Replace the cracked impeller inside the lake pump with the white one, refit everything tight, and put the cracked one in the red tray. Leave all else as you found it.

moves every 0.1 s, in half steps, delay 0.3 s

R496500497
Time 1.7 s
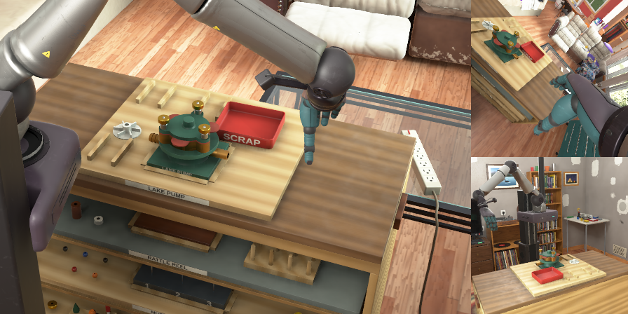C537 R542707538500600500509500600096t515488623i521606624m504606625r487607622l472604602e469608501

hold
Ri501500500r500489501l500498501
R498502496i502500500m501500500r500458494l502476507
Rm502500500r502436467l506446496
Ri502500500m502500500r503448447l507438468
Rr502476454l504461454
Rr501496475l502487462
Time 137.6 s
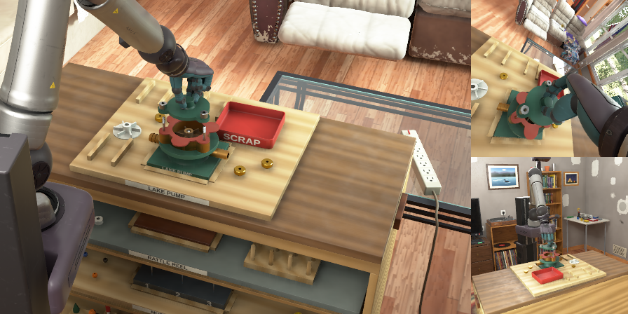C537 R483736615503600506554493584018t515529624i523562625m507562625r490543556l478541551e434622531

R459486603502498499500
R461492602
R460498600
R460504600
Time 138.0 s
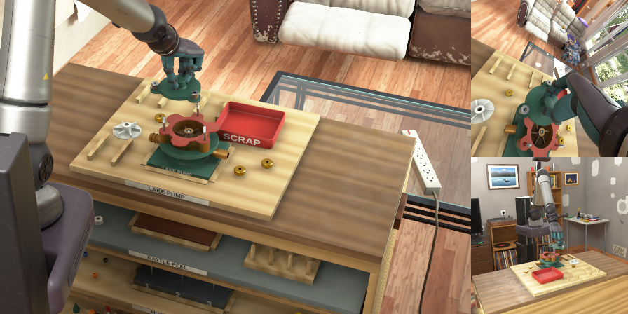C537 R477732631503600506554493584018t515529624i523562625m507562625r490543556l478541551e425625543

R462514599
R463524596
R466536593
R468548588
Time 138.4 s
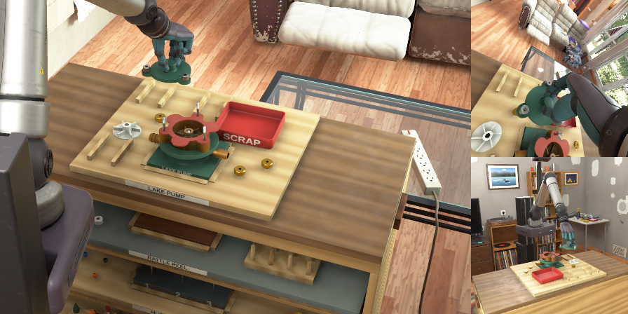C537 R471732649503600506553493584018t515529624i523562625m507562625r490543556l478541551e417631554

R471562577
R477576565
R482588549e489612586
R486596536e493610577
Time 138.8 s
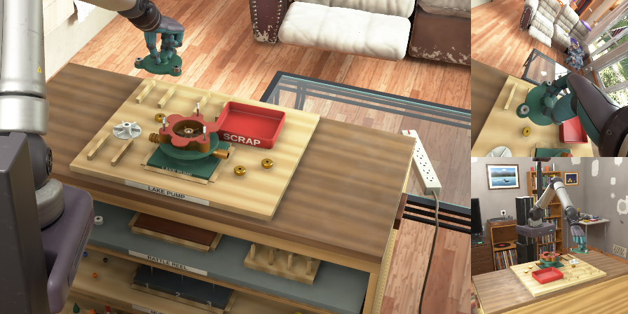C537 R464738665503600506553493584018t515529624i523562625m507562625r490543556l478541551e412641566

R492592520
R495584509
R501562502
R503546496t502520494i499490497m499490496
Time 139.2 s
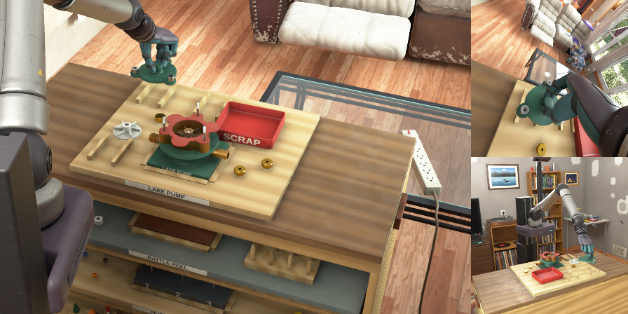C537 R461752675504600506553493584018t515529624i523562625m507562625r490543556l478541551e410653577

R503522496t500507498i500497499m500497499
Rt500499500i500501500m500501500
Rt500497500i499503500m500503500
Rt500495500i499505500m500505500
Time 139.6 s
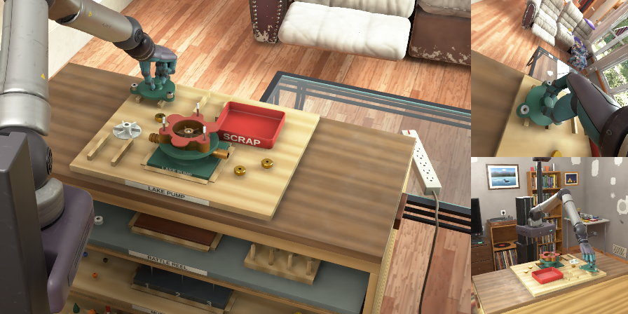C537 R460764677504600506553493584018t515529624i524562625m507562625r490543556l478541551e410661582

Rt500493500i499508500m500508500r500498504l500499502
Rt500493500i500506500m500506500r500499503l500498505
Rt500493501m500503500r500498507l500499504
Rr500500504
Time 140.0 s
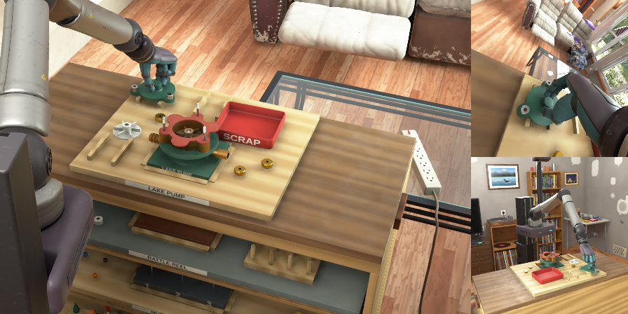C537 R460765677504600507553492584023t515527624i523565625m507565626r490543556l478541551e410661582

R501500493t501495501r500499503l501500502
R501498493r500500502
Rr500500502l500500502
R502498495t500498500r500500502l500500502
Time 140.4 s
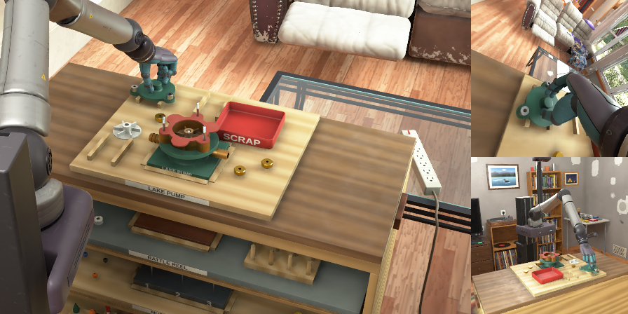C537 R460765677504600507553492584033t515523624i523571625m507571626r490541562l478540556e411661582

Rr500500502
Rt500502500
Rt500504500r500499501l501500501
Rr500499501
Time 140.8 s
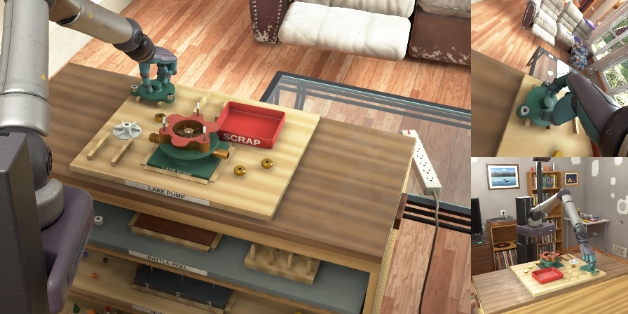C537 R460764677504600507553493584037t515519625i523571625m507571626r490541565l478540558e410661582

Rl500499501
hold
R504498494
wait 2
Rl501500500
hold
